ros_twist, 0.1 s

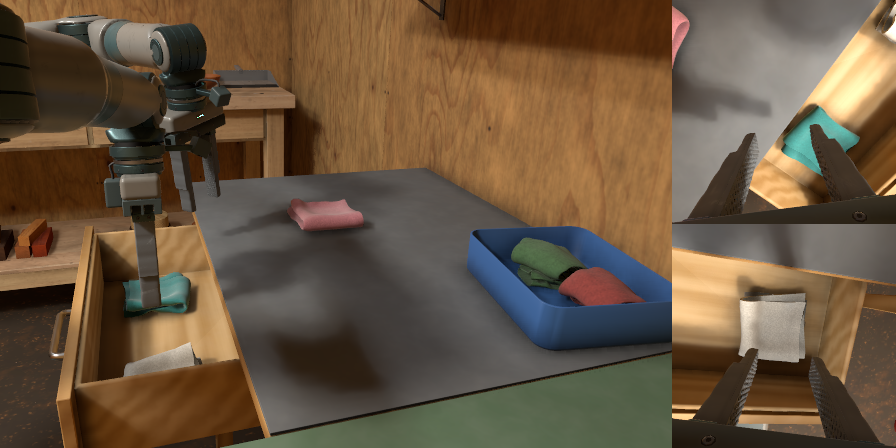R 565 -181 826, 0 -16 -99, -1 -99 16, 57. L 665 63 878, 10 10 -99, -72 -68 -13, 57. Base. Camera 566 -939 1203, 31 88 -35, 95 -32 3

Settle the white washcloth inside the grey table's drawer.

right_twist: {linear: {x: 0.008, y: 0.041, z: -0.038}, angular: {x: -0.08, y: 0.02, z: 0.01}}
right_gripper: {position: 0.057}
left_twist: {linear: {x: 0.116, y: 0.018, z: -0.001}, angular: {x: 0.01, y: -0.07, z: -0.61}}
left_gripper: {position: 0.057}
cmd_vel: {linear: {x: 0.000, y: 0.000}, angular: {z: 0.00}}
